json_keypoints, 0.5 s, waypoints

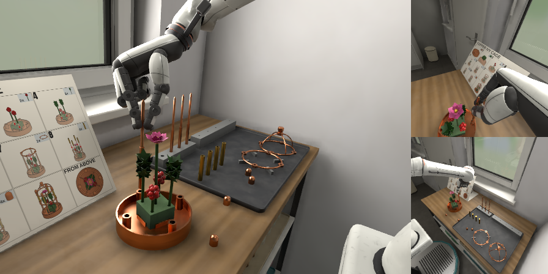R 615 55 214, -30 31 -90, 77 64 -3, 0, tips 22 49 177, 24 71 178, 9 64 88, -14 61 79, -31 60 72. Base. Camera 228 486 412, 44 -82 -36, -86 -50 11
{"arm": {"points": [650.7, 17.9, 322.2, 607.5, 49.0, 214.1, 622.9, 61.7, 213.5], "thumb": [21.7, 48.9, 177.0], "index": [24.0, 70.7, 177.5], "middle": [8.8, 63.7, 88.5], "ring": [-14.1, 61.1, 79.5], "little": [-31.4, 59.8, 72.1]}, "base": [0.0, 0.0, 0.000]}

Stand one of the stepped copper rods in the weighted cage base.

{"arm": {"points": [651.6, 19.1, 312.6, 608.4, 50.1, 204.6, 623.8, 62.8, 203.9], "thumb": [26.7, 68.9, 170.0], "index": [24.9, 63.7, 174.5], "middle": [8.8, 62.9, 89.0], "ring": [-14.2, 61.5, 79.2], "little": [-30.9, 59.8, 72.3]}, "base": [0.1, -0.2, 0.000]}
